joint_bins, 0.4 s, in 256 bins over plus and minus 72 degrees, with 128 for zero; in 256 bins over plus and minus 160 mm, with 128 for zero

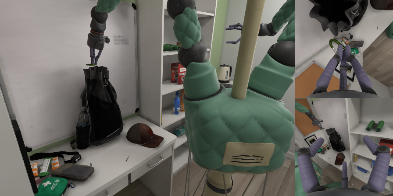R joints 17 2 22 104 68 80 25, 473 -111 725, 18 98 -7, 91 -14 40, 102. L joints 66 -2 -1 112 -6 32 122, 230 664 574, 21 29 -93, 15 -95 -26, 9. Torso joints 464. Camera -683 329 706, 94 5 -34, 5 -100 0

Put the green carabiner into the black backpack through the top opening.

128 128 128 128 128 128 128 255 110 143 128 110 109 135 158 0 128
